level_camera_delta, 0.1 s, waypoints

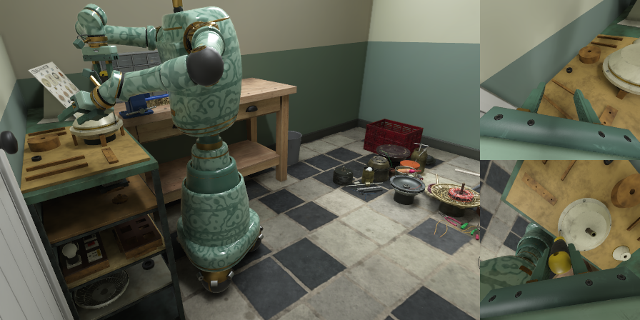R -505 168 1115, 0 100 -3, -99 0 12, 32. L -534 244 884, -88 47 12, 34 41 85, 56. Base. Camera 1237, -2 42 91, 100 5 0

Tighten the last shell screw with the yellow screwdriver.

R499504500501560501468 L500501499500500500500 B500500500
